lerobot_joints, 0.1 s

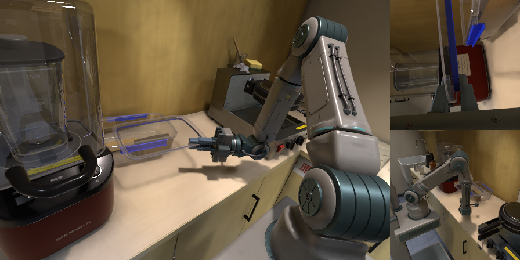R joints 44 49 9 133 85 83 -91, 457 -13 121, 54 84 -1, 0 -1 -100, 11. Torso joints 502. Camera 60 392 504, 60 -62 -51, -64 -75 16
{"j1.pos": 44.2, "j2.pos": 49.3, "j3.pos": 8.6, "j4.pos": 132.6, "j5.pos": 84.7, "j6.pos": 82.9, "j7.pos": -91.1, "grip.pos": 10, "t1.pos": 501.6}

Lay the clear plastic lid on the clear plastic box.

{"j1.pos": 40.4, "j2.pos": 50.6, "j3.pos": 11.9, "j4.pos": 128.1, "j5.pos": 91.0, "j6.pos": 80.4, "j7.pos": -88.9, "grip.pos": 0, "t1.pos": 501.6}
